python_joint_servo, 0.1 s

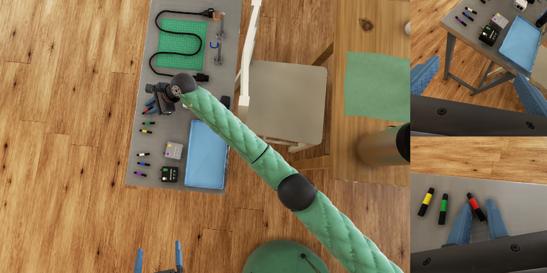R joints 70 1 -21 27 -121 71 -62, 1158 -42 16, 29 64 -71, 91 -42 0, 23. L joints 65 62 -62 128 56 -57 -134, 738 204 171, 66 -42 -62, -43 -89 14, 110. Torso joints 565. Camera 816 -46 1028, 12 -9 -99, -63 -77 -1
right.servo_j([1.223, 0.018, -0.364, 0.469, -2.115, 1.241, -1.083])
right.gripper.move(0.023)
left.servo_j([1.129, 1.087, -1.074, 2.241, 0.975, -0.998, -2.332])
left.gripper.move(0.110)
torso.move(0.565)

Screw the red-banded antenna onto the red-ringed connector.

right.servo_j([1.226, 0.017, -0.364, 0.463, -2.115, 1.240, -1.086])
left.servo_j([1.129, 1.087, -1.074, 2.240, 0.975, -0.998, -2.332])
